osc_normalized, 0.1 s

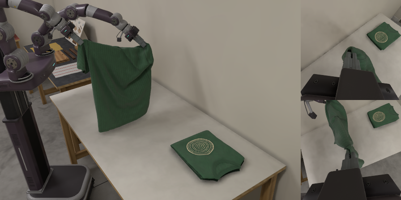R 424 -147 624, 56 23 -79, 36 -93 -2, 3. L 746 78 516, 70 -7 -71, -23 -96 -13, 3. Base. Camera 913 -1685 1137, -7 86 -50, 100 5 -6

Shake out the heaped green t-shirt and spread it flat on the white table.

[0.000, 0.003, -0.004, 0.004, 0.012, 0.000, 0.88, -0.001, 0.001, -0.013, 0.018, 0.016, -0.011, 0.95, 0.000, 0.000, 0.000]
